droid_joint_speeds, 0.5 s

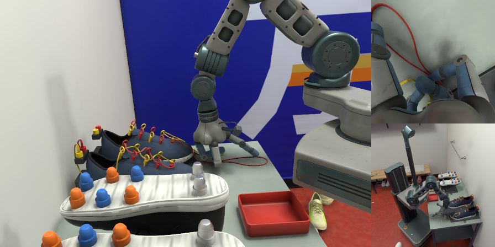R joints 25 -68 39 120 1 28 -9, 434 129 -8, -7 -10 -99, 62 78 -12, 83, tips 0 -125 136, 7 0 131, 0 -23 98, -7 0 130. Torso joints 572. Base. Camera -122 708 433, 72 -60 -34, -66 -75 -7

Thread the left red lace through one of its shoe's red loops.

[-0.07, -0.07, -0.44, 0.01, 0.11, 0.31, -0.27, 0.49, 0.000, 0.000, 0.000, 0.000, 0.000, 0.000, 0.000, 0.000, 0.000, 0.000, 0.000, 0.000, 0.000, 0.000, 0.000, 0.000]
